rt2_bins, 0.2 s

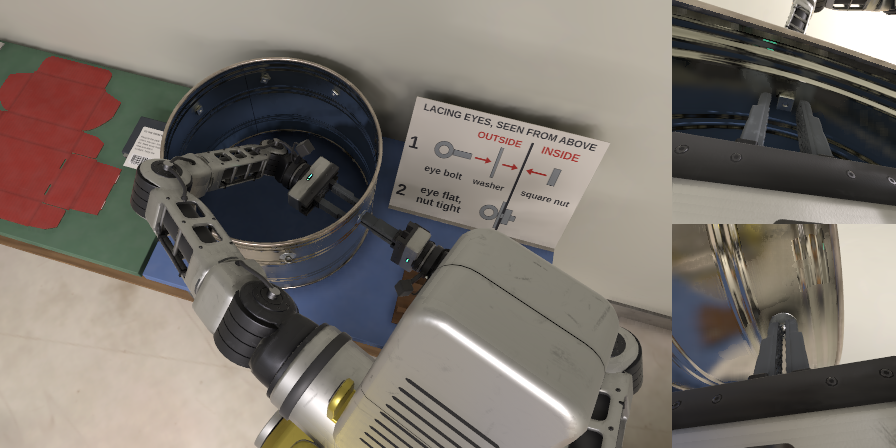R 359 256 204, -6 100 1, 0 -1 100, 6. L 357 293 202, 7 -100 -1, -100 -7 4, 29. Base. Camera -7 46 1117, 32 25 -91, 64 -77 1

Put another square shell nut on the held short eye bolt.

0 128 130 128 128 128 128 255 128 130 129 127 129 129 184 128 128 128
